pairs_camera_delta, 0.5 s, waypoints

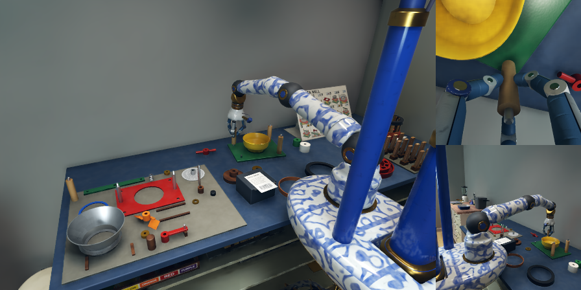R 87 -61 1404, -6 85 53, -98 6 -21, 17, tips 0 -16 146, 15 8 146, -15 9 146. Base. Camera 686, 0 -88 -47

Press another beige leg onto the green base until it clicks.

position x=+0 y=+11 z=+6 rotation rx=+0.1 ry=+0.0 rz=+0.0 grip=-1 thumb thumb_x=+1 thumb_y=+28 thumb_z=-18 index index_x=-33 index_y=-19 index_z=-28 middle middle_x=+31 middle_y=-20 middle_z=-26 | base forward=+0 left=+0 turn_left=+0.0
